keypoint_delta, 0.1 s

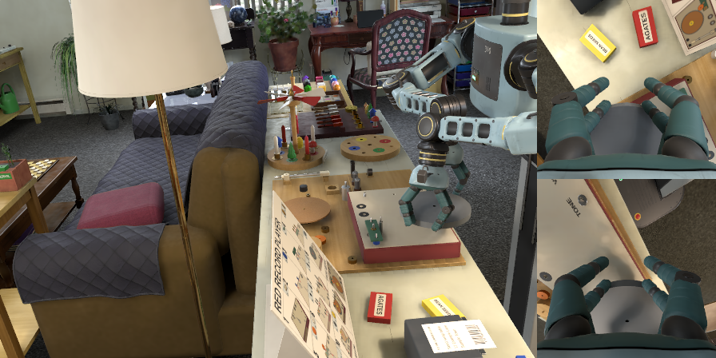R 408 622 1198, 1 100 1, 86 0 -51, 45, tips 18 -30 131, 19 31 131, -19 31 131, -19 -31 131. L 306 614 1024, -18 94 -30, -86 0 51, 45, tips 19 31 131, 19 -30 131, -19 -31 131, -19 31 131. Base. Camera 772, -4 42 91, 100 10 0

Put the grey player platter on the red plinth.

R497533497504499495495499499t500500500i500500500m500495499r500502499 L503533501504502501495502504t500500499i500500500m500503499r500494499 B500500500
